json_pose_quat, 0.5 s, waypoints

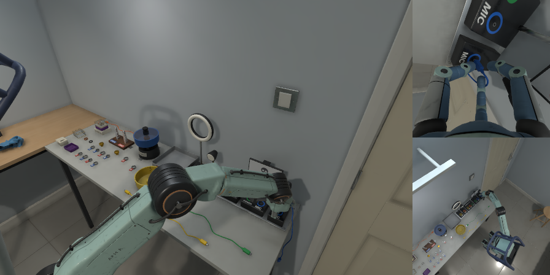R 643 -318 84, 52 1 -85, 85 -1 52, 26, tips 0 -21 146, 19 11 147, -18 11 147. Base. Camera -35 -437 818, 68 48 -54, 57 -82 -1
{"arm": {"position": [0.643, -0.318, 0.084], "rotation": [0.187, 0.681, 0.680, 0.196], "gripper": 0.026, "thumb": [0.000, -0.021, 0.146], "index": [0.019, 0.011, 0.147], "middle": [-0.018, 0.011, 0.147]}, "base": [0.000, 0.000, 0.000]}

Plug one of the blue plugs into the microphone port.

{"arm": {"position": [0.646, -0.318, 0.083], "rotation": [0.117, 0.697, 0.698, 0.117], "index": [0.019, 0.011, 0.146], "middle": [-0.019, 0.010, 0.147]}}
